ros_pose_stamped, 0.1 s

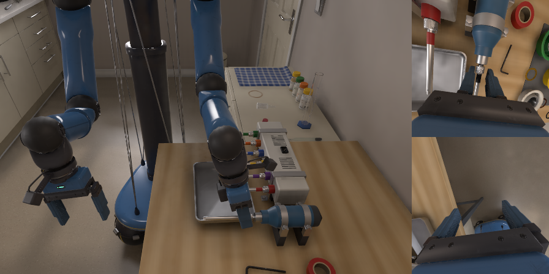R 653 -212 956, 21 13 -97, -21 -96 -18, 94. L 731 172 934, 23 22 -95, 96 -19 18, 27. Camera 1108 -27 1520, -76 19 -62, 23 97 1
right_pose: {position: {x: 0.6531, y: -0.2122, z: 0.9555}, orientation: {x: -0.985, y: 0.113, z: -0.099, w: 0.078}}
right_gripper: {position: 0.0940}
left_pose: {position: {x: 0.7314, y: 0.1719, z: 0.9342}, orientation: {x: -0.756, y: -0.635, z: -0.158, w: 0.011}}
left_gripper: {position: 0.0266}

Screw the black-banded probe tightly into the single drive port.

right_pose: {position: {x: 0.6527, y: -0.2118, z: 0.9559}, orientation: {x: -0.985, y: 0.113, z: -0.100, w: 0.078}}
left_pose: {position: {x: 0.7292, y: 0.1724, z: 0.9330}, orientation: {x: -0.735, y: -0.635, z: -0.225, w: -0.072}}
